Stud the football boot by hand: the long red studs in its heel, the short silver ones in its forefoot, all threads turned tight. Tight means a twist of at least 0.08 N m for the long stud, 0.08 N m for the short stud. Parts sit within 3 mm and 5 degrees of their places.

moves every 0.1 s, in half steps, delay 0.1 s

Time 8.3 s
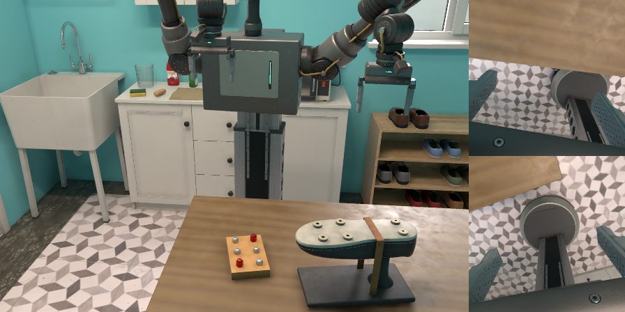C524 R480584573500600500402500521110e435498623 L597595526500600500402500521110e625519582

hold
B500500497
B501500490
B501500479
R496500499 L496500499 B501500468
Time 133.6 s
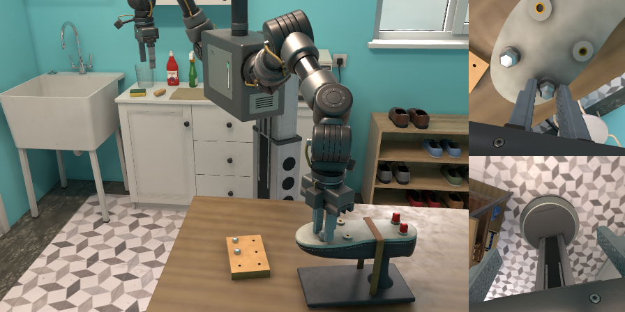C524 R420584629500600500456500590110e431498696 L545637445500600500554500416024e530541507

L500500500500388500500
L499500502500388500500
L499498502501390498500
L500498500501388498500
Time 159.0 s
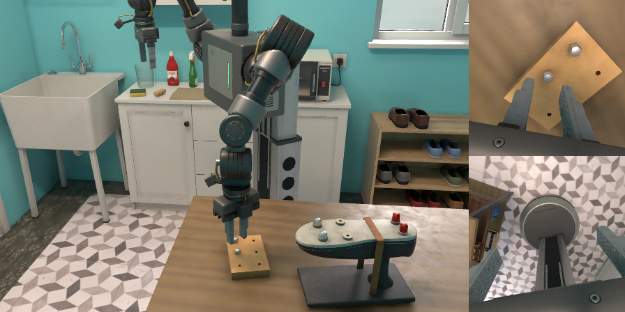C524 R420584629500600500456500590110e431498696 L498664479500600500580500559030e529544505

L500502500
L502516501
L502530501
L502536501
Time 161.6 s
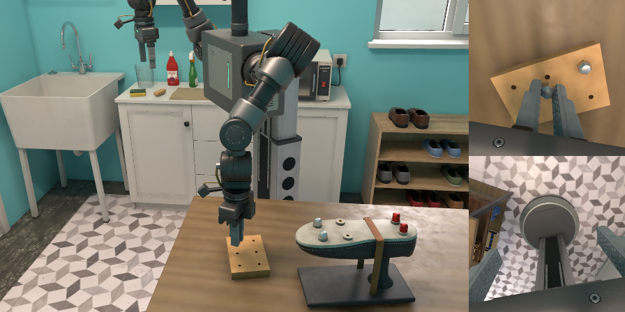C524 R420584629500600500456500590110e431498696 L498666479500600500542500591015e532548504

L529386492500412500500e552442538
L551394488502412499500e555448541
L574414479502412499500e564464537
L594434470501412498500e567478534
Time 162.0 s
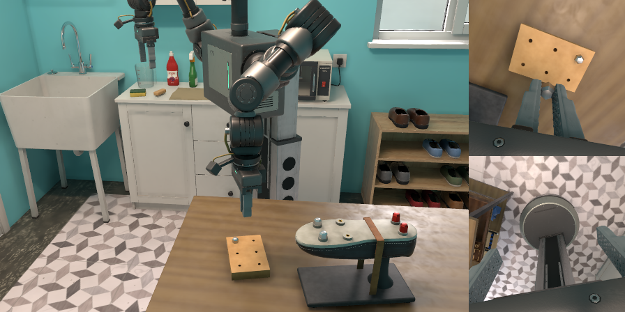C524 R420584630500600500456500590110e431498696 L506641477500600500469500595015e544537511

L607448466501412498500e568488532
L611454467501412498500e560492530
L611456467500412500500e551494527
L611456467501412498500
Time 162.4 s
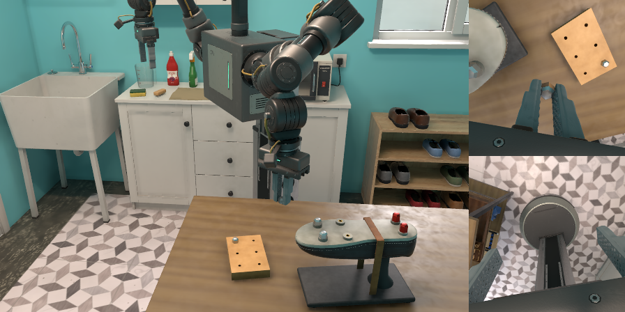C524 R420584629500600500456500590110e431498696 L528630470500600500417500556015e559534518

L611456467501412498500
L607462468499414498500
L591488472499426498500
L569516478501438498500
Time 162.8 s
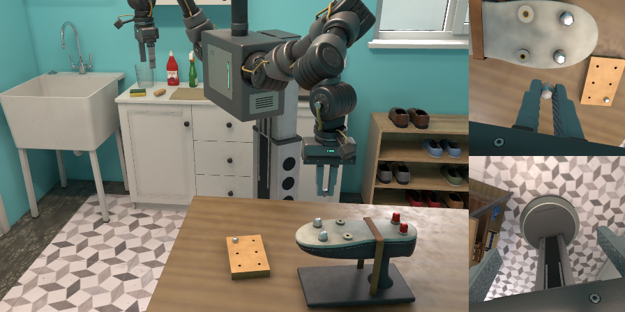C524 R420584629500600500456500590110e431498696 L551621463500600500400500495015e567534522

L539534486500454500500
L514536496498468499500
L502522501499482498500
hold
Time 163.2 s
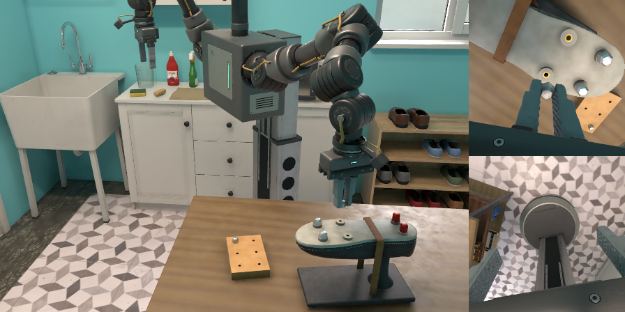C524 R420584629500600500456500590110e431498696 L558628460500600500406500465015e571540521

L499498502500500500500
hold
L500502500
L501514498
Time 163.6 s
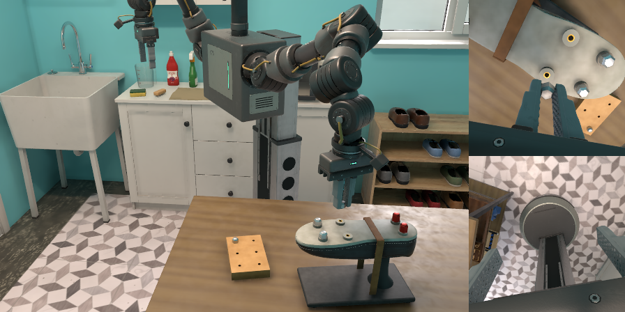C524 R420584629500600500456500590110e431498696 L558628461500600500407500464015e572541520

L500524500
L499528502
L499526502
L500520500
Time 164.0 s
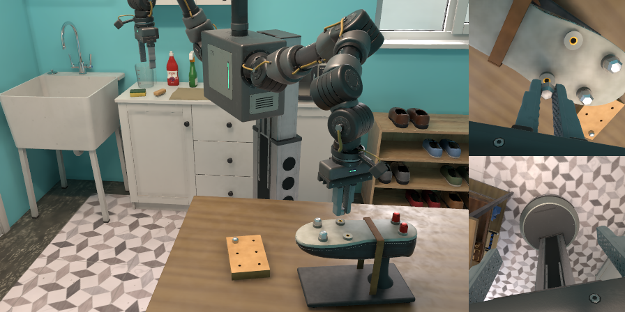C524 R420584629500600500456500590110e431498696 L558633461500600500407500464015e572544519

L500512500
L500508500
L499506502
L499504502
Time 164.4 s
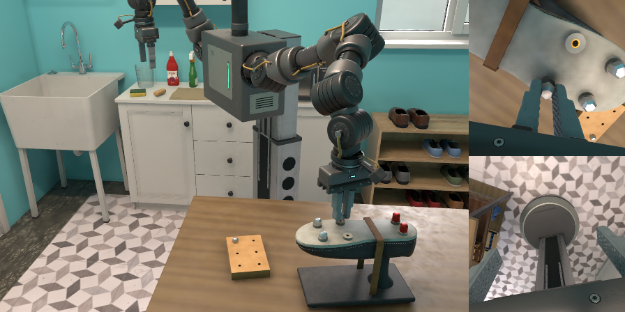C524 R420584629500600500456500590110e431498696 L558636460500600500407500464015e573546519

L499504502
hold
L500500500
hold
hold
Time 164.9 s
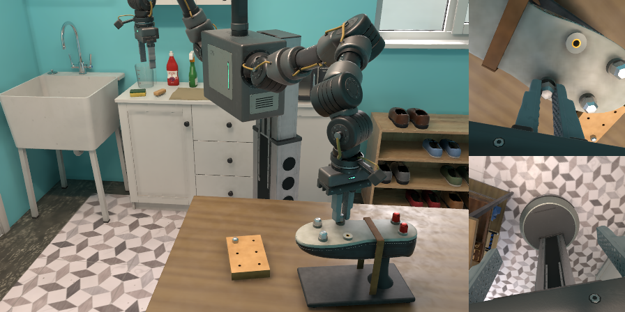C524 R420584629500600500456500590110e431498696 L558637461500600500407500464015e573546518

L500502500
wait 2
L500502500499548502500e489484501
L500502500499594502500
L500502500500612500500
L500502500501616498500
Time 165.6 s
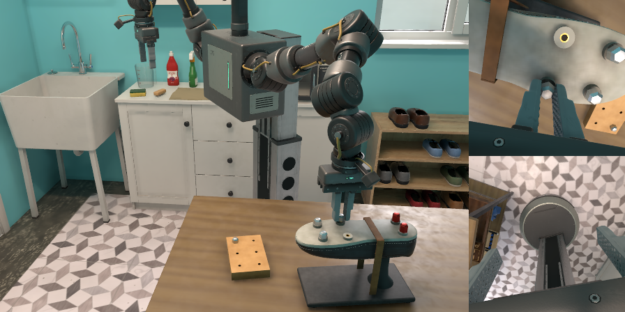C524 R420584630500600500456500590110e431498696 L558637461499600500400499496015e571543519

L500502500500614500500
L502502501500612500500
L502502501500614500500e469474500
L502502501498616499500
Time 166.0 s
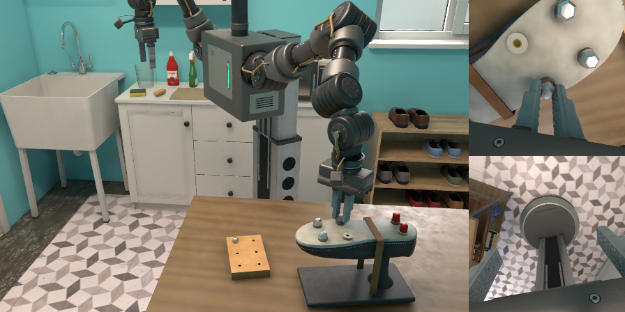C524 R420584629500600500456500590110e431498696 L558637461499600500431499572015e567538519

L502502501498614499500
L502502501501614498500
L502502501501612498500
L502502501500614500500
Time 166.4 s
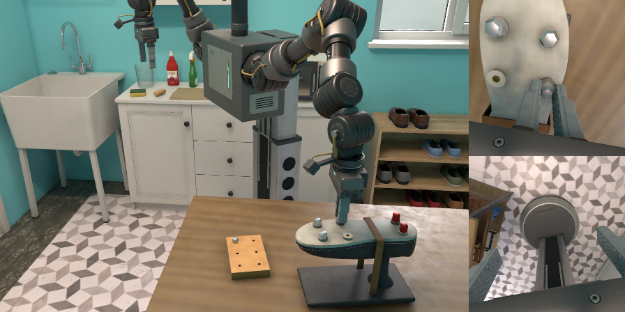C524 R420584629500600500456500590110e431498696 L558637461499600500509500600015e560534519

L502502501500614500500
L502502501498614499500e460486493
L502502501498612499500
L502502499498614499500
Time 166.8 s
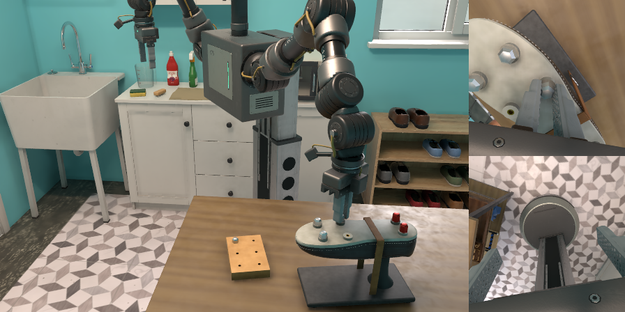C524 R420584629500600500456500590110e431498696 L558637461499600500580500560015e553531518

L502502499500614500500
L502502499501614498500
L501502498498614499500
L501502498498614499500
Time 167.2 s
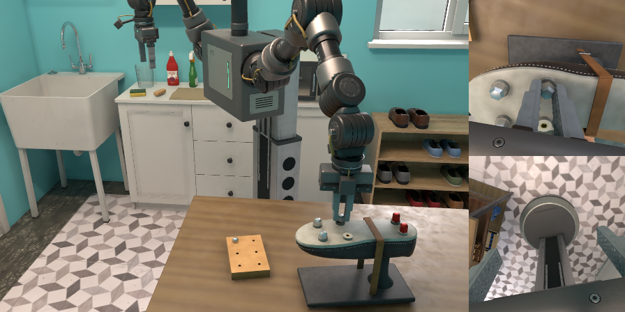C524 R420584629500600500456500590110e431498696 L558637461499600500599501490015e545530516

L501502498498614499500
L501502498500614500500
L501500498500614500500e460510487
L501500498498614499500
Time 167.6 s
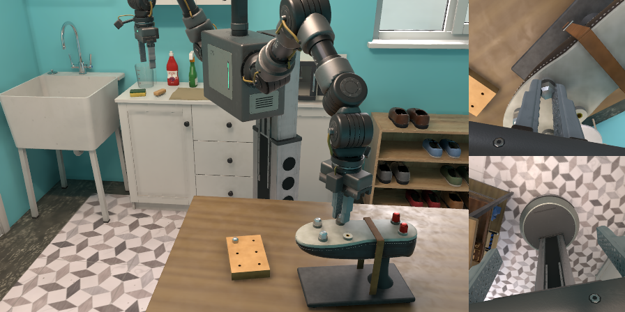C524 R420584629500600500455500590110e431498696 L558637461500600500549501413015e539530515

L500498500498614499500
L500498500500606500500
L500498500500568500500
hold
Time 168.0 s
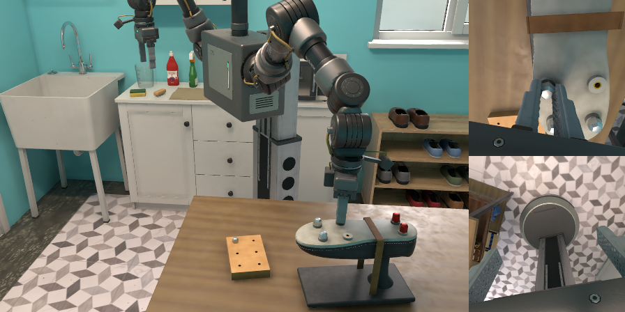C524 R420584629500600500456500590110e431498696 L558637461500600500479500402015e531533512

L500498500500504500500
hold
hold
L500498500500500500510
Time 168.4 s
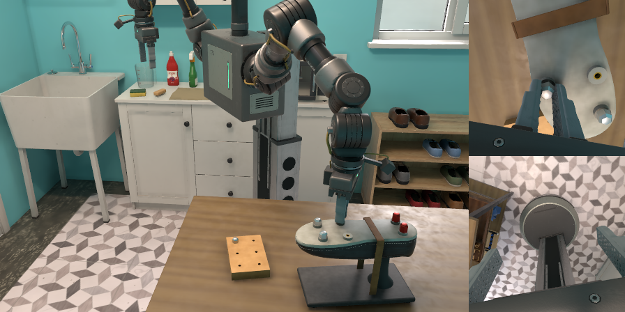C524 R420584629500600500456500590110e431498696 L558637461500600500459500409015e531533512

L500498500498500499509
hold
hold
L500500500502492501500
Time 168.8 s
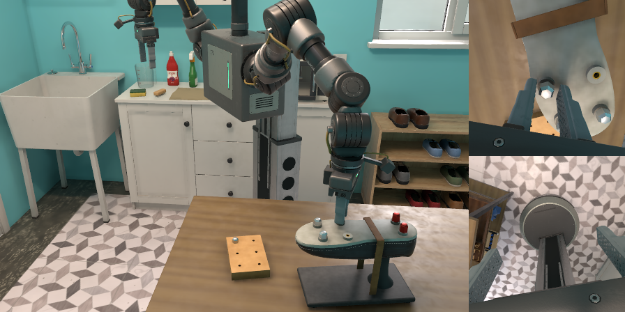C524 R420584629500600500456500590110e431498696 L558637461500600500459499409024e530533512

L500502500502452501500
L500502500500412500500
L501502502500392500500
L501500502500388500500
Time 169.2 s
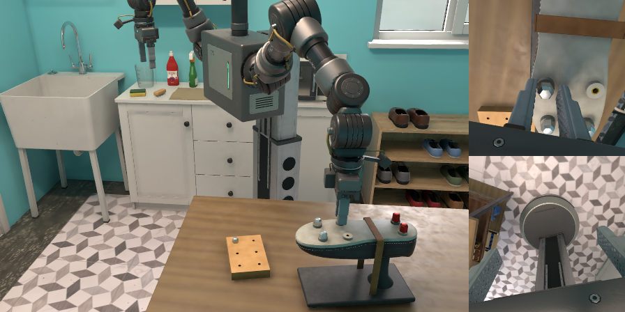C524 R420584629500600500456500590110e431498696 L558637460500600500501500400024e533532513

L499498502500386500500
L500498500501388498500
L500500500501386498500e524496509
L500500500500386500500
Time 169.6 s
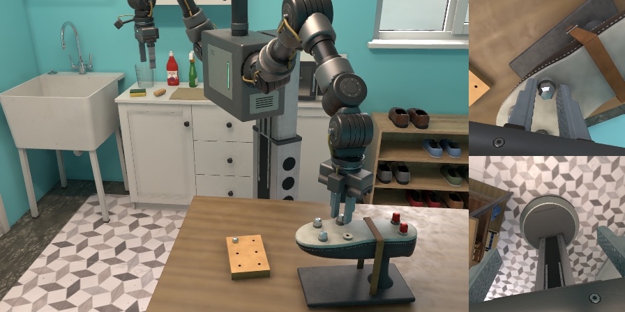C524 R420584629500600500456500590110e431498696 L559637461500600500576500435024e541530515

L500500500500388500500
L500498500500388500500
L500500500500388500500
L500500500500388500500
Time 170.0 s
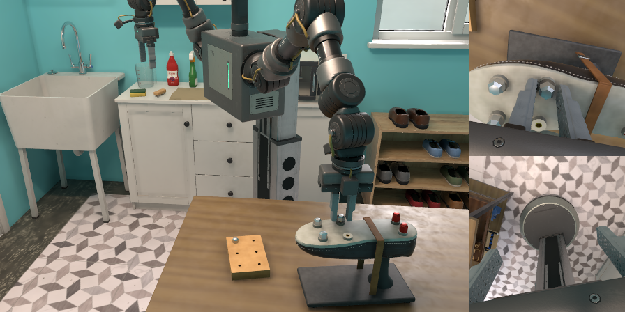C524 R420584629500600500456500590110e431498696 L558637461499600500599501513024e548530517

L500500500501390498500e526506505
L500500500501388498500
L500498500500386500500
L499498502500386500500
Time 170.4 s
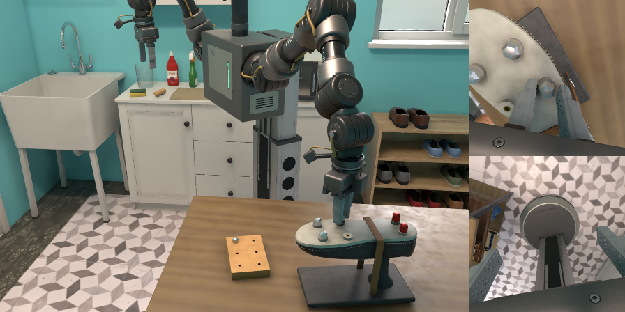C524 R420584629500600500456500590110e431498696 L558637460500600500557500582024e555531518

L499500502502388501500
L500500500502386501500e525516501
L500500500500388500500
L500500500501394498486
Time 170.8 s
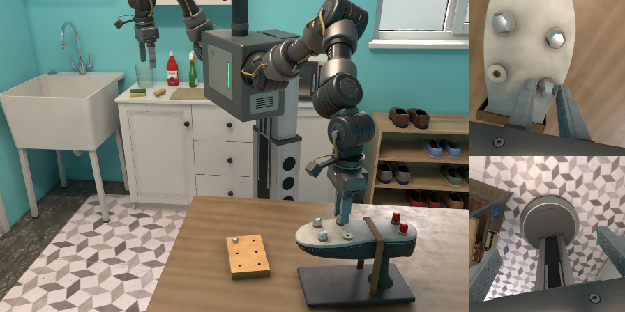C524 R420584629500600500456500590110e431498696 L558637461499600500488500599024e562535519

L500500500500436500500
L499500502500478500500
L499500502500496500500
hold
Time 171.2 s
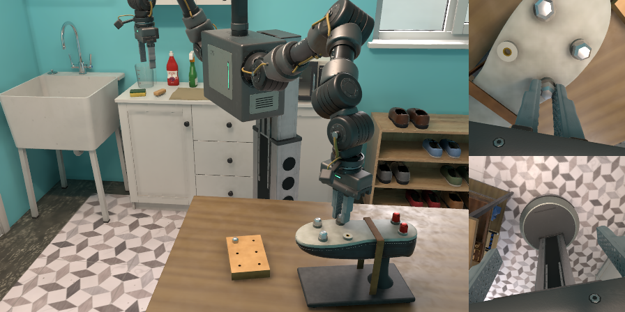C524 R420584629500600500456500590110e431498696 L558637461500600500441500581015e565537519

hold
L500500500500510500500
L500500500500548500500
L500500500500590500500
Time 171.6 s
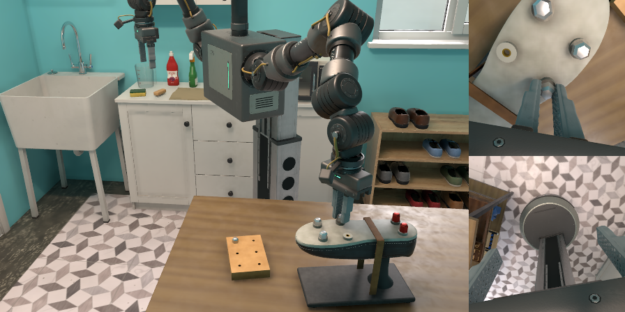C524 R420584629500600500456500590110e431498696 L558637461500600500446500584015e565537519

L500500500500610500500
L500500500500612500500e463478498
L500500500500614500500
L500500500498614499500
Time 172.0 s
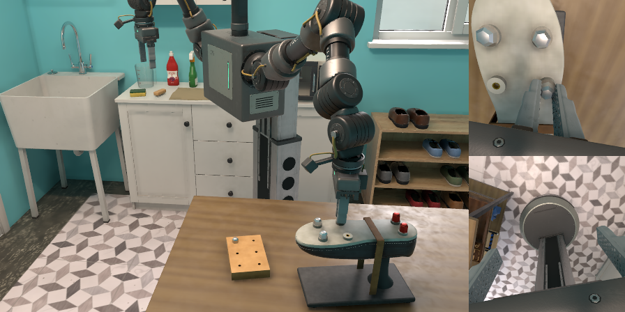C524 R420584629500600500456500590110e431498696 L558637461499600500513500599015e560533519

L500500500498614499500
L500500500500612500500
L500500500500614500500
L500500500498614499500
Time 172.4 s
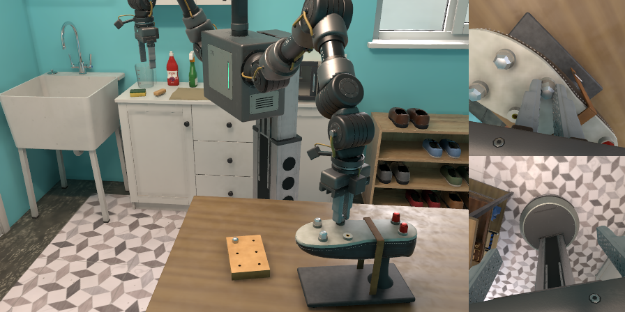C524 R420584629500600500456500590110e431498696 L558637461499600500588500548015e553531518

L500500500498616499500
L500500500500616500500e459498490
L500500500500614500500
L500500500500614500500
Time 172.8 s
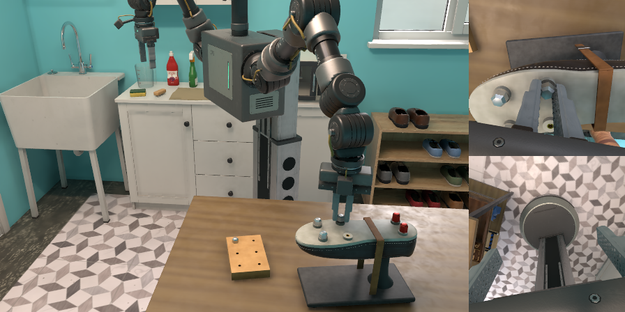C524 R420584629500600500456500590110e431498696 L558637461500600500594500465015e545530516

L500500500500612500500
L500500500498614499500
L500500500500614500500
L500500500500614500500
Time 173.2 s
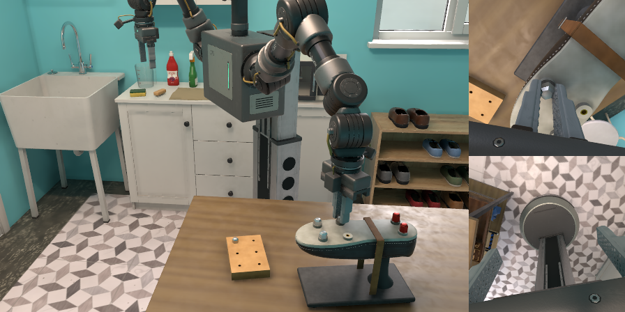C524 R420584629500600500456500590110e431498696 L558637461500600500546500411015e538530514

L500500500500614500500
L500500500500612500500
L500502500500614500500e465520484
L500502500500614500500
